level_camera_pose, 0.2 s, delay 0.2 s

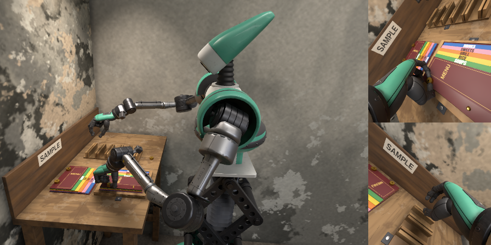R -414 501 1108, -33 94 -5, -93 -34 -13, 21, tips 15 29 125, 24 65 125, 6 65 125, -10 40 66, -21 39 60. L -275 611 832, 0 100 -1, 81 0 -58, 6, tips 16 -32 106, 22 -61 108, 7 -44 68, -10 -40 60, -21 -40 55. Base. Camera 1500, 2 35 94, 100 -6 0
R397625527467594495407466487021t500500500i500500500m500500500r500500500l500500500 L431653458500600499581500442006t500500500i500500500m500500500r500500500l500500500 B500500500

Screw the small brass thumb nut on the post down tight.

R397625527467594495407466487022 L431653458500600500516500401000t503485492i499513492m500500496r500499497l500499498
